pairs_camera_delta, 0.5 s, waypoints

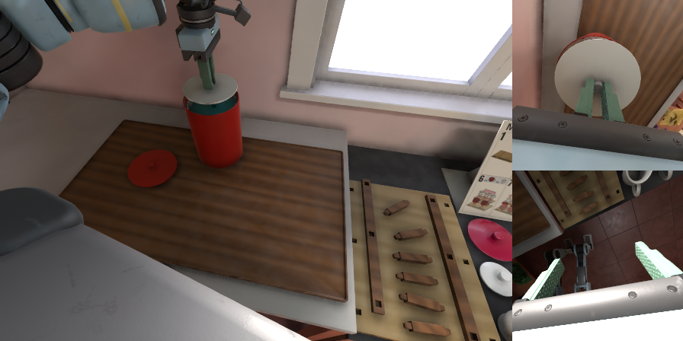R 356 155 168, 0 61 79, 92 32 -25, 110. L -108 -207 539, 0 62 78, -15 78 -61, 14. Base. Head 24 52. Camera 544, 0 -62 -79

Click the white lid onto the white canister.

R: position x=+1 y=+0 z=+0 rotation rx=-0.2 ry=+0.3 rz=+0.4 | L: position x=-4 y=+3 z=+10 rotation rx=+0.2 ry=-0.3 rz=+0.0 grip=-4 | base forward=+0 left=+0 turn_left=+0.0 | head pan=+0.0 tilt=-0.1
